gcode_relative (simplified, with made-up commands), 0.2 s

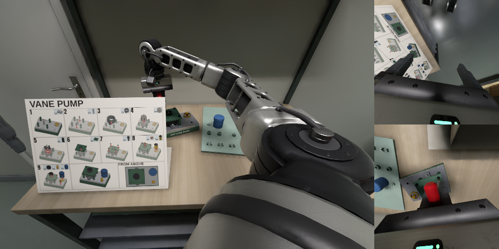R 491 -398 170, -2 -4 -100, 61 79 -4, 17. L 402 39 288, 0 0 -100, 0 100 0, 110. Base. Head -52 36. Camera 94 -69 438, 50 -64 -59, -79 -62 0

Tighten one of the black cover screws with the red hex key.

T1 G91 G1 X-0.3 Y-0.6 Z-1.5 A0.0 B0.0 C0.0 S0.0
